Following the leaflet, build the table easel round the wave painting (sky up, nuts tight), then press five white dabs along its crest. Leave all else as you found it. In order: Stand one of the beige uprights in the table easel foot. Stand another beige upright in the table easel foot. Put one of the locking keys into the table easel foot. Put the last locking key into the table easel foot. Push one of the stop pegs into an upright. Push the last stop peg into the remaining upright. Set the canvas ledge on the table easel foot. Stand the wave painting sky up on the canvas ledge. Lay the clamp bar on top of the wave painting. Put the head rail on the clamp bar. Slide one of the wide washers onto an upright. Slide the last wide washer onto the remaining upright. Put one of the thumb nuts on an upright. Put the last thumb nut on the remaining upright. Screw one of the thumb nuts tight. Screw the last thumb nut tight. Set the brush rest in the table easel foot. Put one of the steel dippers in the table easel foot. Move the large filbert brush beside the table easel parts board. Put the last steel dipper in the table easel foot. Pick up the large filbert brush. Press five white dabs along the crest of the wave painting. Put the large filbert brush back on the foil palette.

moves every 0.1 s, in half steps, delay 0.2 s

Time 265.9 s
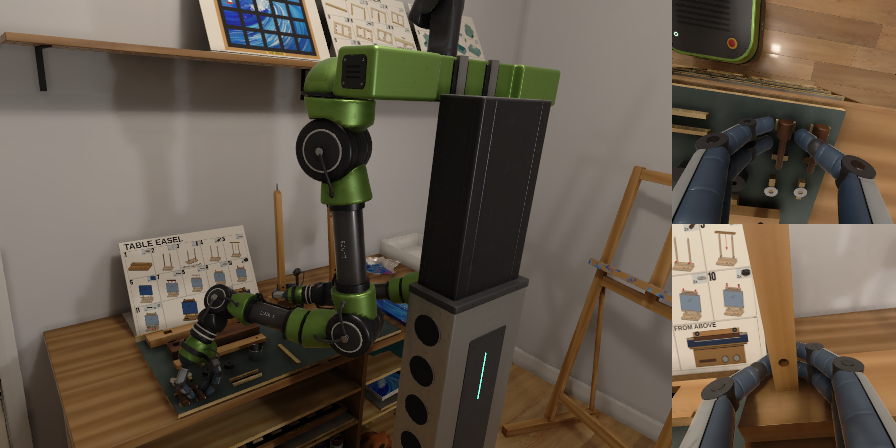C517 R462671609442528577580501560009t500487645i512513646m488513646e581621544 L426684490500600500424500435022t500520645i512481646m488481647e517620465

Lt500496500i500504500m500505500
hold
Lt500496500i500504500m500505500
Lt500496500i500504500m500505500
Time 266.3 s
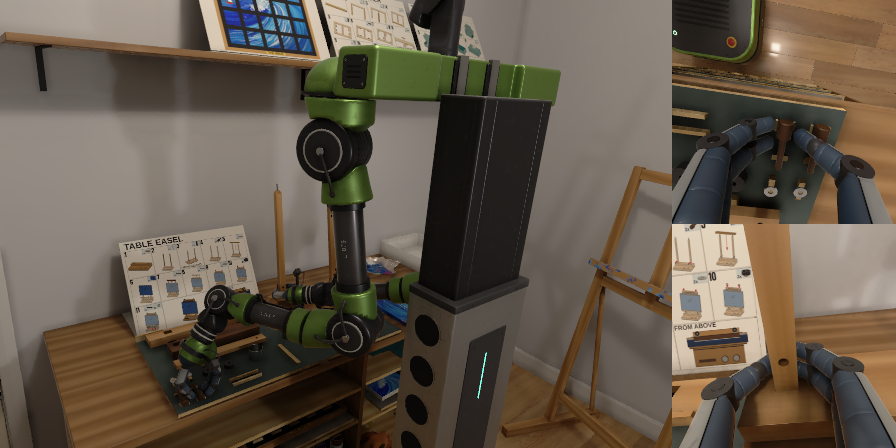C517 R462671609442528577580501560009t500487645i512513646m488513646e580621544 L426684490500600501424500435016t500517645i512484646m488485647e518620465

L503504500t500496500i500499500m500505500
Lt500501500m500505500
Li500499500m500505500
Lt500499500i500501500m500501500
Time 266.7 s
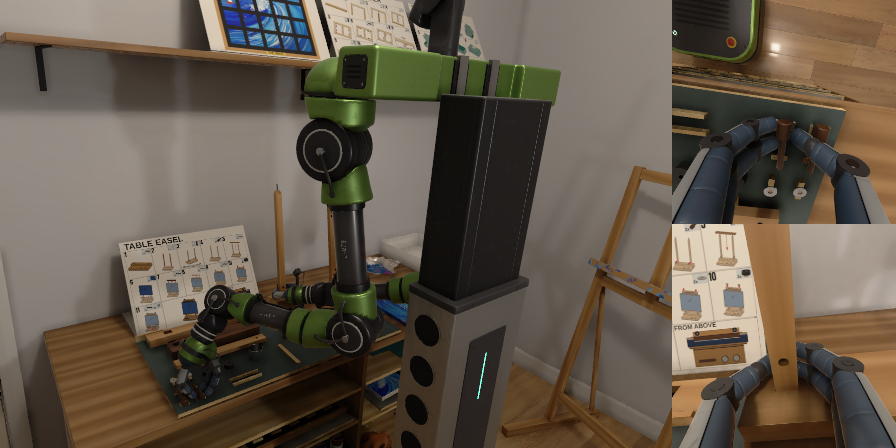C517 R462671609442528577580501560009t500487645i512513646m488513646e580621544 L426684490499600500424500435013t500516645i512483646m488489647e517620465

Lt500495499i500504499m500502499
Lt500493498
hold
L503502500i500504499m500502499
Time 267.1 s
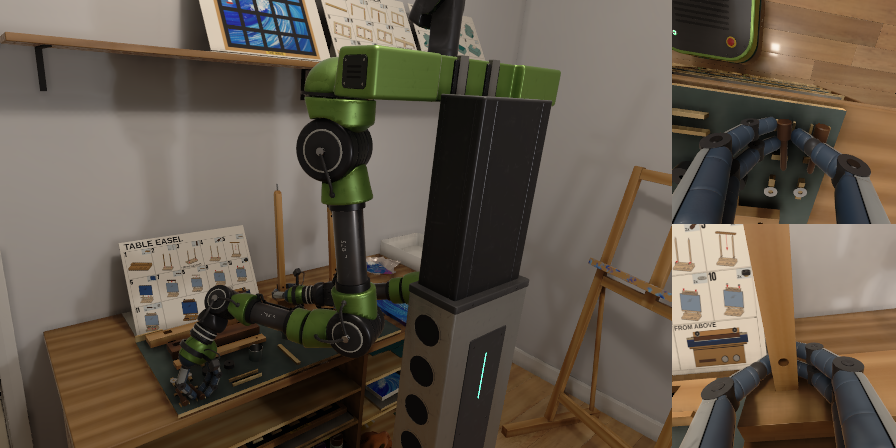C517 R462671609442528577580501560009t500487645i512513646m488513646e580621544 L426684490499600500424500435011t500515645i512484646m488490646e518620465

L503492500m500503499
L503478500
L503474500t500493498i500505498m500504498
Li500506498m500506498
